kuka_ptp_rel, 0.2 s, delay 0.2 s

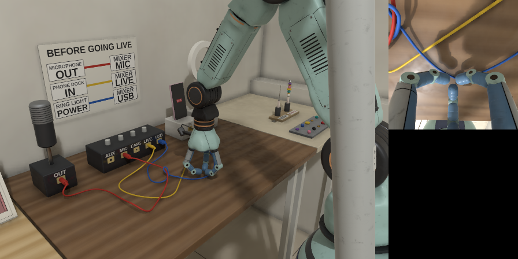R joints 0 15 123 0 32 118, 369 -2 16, -1 0 -100, -46 -89 1, 12, tips 0 -15 132, 12 7 132, -12 6 132. Torso joints 157. Base. Camera -166 620 493, 63 -68 -38, -73 -68 0

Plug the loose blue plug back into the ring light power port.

PTP_REL {A1 -0.48, A2 0.84, A3 -0.23, A4 -0.24, A5 -0.56, A6 5.26}
GRIP(16.2)
